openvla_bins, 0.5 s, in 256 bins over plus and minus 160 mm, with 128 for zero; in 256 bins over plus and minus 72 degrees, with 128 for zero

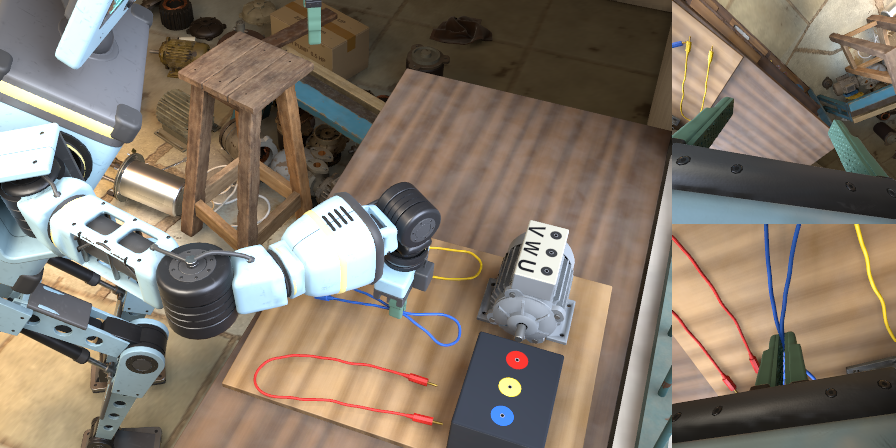R 98 132 1278, -1 70 72, 42 -65 64, 5. L -42 -357 1395, 0 70 72, -10 -71 69, 110. Base. Camera 1096, 0 -70 -72

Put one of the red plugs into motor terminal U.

140 155 162 128 111 110 0 128 128 128 128 128 128 255 128 128 128
